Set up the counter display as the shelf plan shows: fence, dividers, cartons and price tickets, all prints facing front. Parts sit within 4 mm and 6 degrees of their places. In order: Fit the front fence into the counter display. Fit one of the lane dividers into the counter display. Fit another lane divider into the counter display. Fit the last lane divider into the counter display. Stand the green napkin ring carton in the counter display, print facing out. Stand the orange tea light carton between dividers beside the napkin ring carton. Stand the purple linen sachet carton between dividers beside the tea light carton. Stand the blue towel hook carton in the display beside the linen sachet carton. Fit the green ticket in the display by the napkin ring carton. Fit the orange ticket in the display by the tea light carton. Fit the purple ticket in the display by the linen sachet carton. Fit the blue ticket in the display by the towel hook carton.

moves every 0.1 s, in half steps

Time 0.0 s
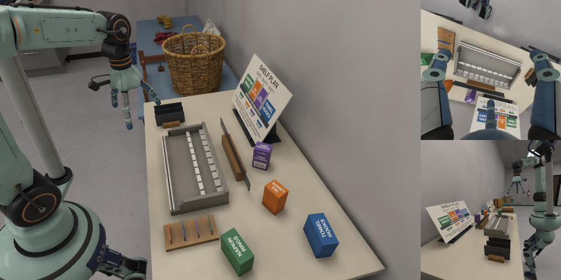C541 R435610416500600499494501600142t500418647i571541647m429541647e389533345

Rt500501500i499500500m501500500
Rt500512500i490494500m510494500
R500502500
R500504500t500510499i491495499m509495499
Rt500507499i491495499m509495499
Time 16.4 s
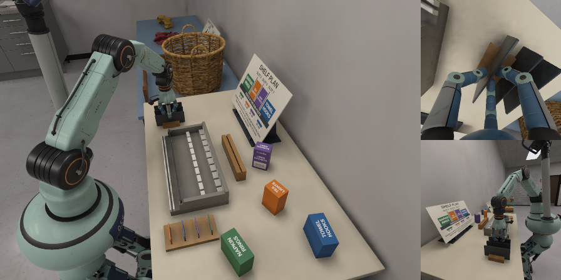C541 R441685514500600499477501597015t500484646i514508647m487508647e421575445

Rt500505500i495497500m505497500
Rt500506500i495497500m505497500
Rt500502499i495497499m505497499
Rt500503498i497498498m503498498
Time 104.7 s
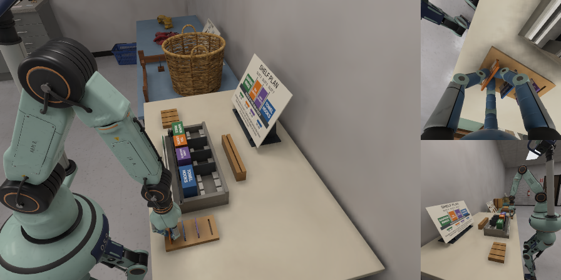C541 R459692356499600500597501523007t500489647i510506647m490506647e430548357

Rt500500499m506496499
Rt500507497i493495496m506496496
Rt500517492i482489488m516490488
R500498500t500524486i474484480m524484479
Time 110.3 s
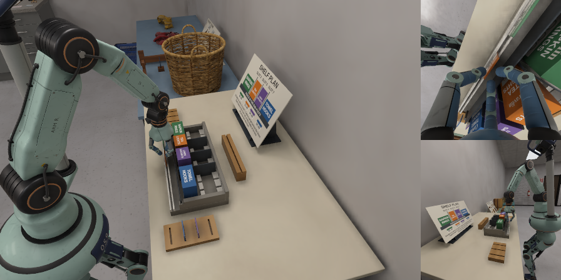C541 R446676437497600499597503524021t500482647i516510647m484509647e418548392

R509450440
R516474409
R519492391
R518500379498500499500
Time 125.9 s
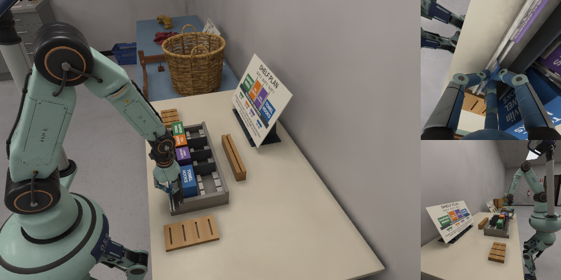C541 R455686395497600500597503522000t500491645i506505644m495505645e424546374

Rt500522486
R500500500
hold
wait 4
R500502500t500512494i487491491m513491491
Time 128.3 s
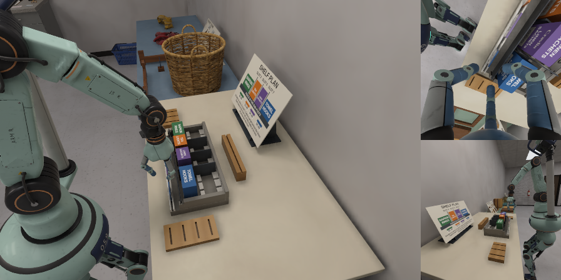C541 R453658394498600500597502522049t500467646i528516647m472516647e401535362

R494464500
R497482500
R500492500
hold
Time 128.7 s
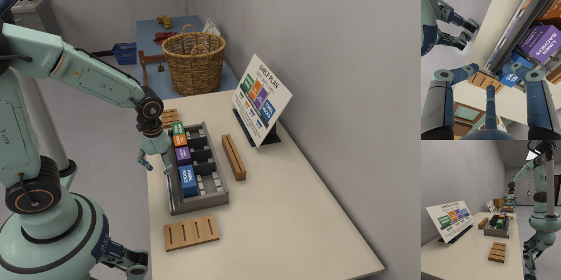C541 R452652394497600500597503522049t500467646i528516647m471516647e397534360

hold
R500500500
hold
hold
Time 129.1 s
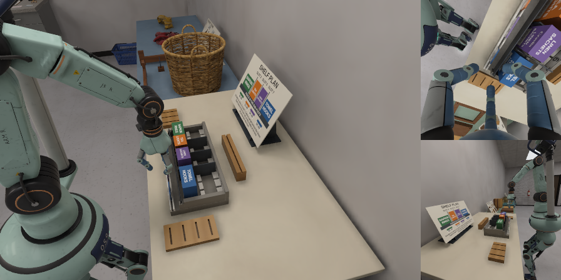C541 R452652394497600500597503522049t500467646i528516647m471516647e397534360

hold
hold
hold
hold
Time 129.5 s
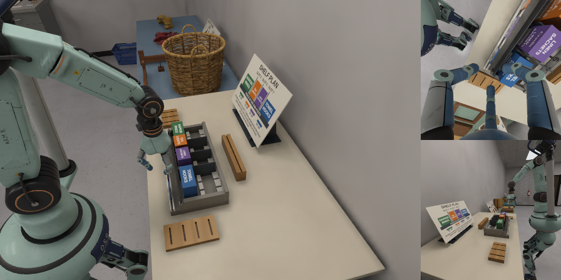C541 R452652394497600500597503522049t500467646i528516647m471516647e397534360

done
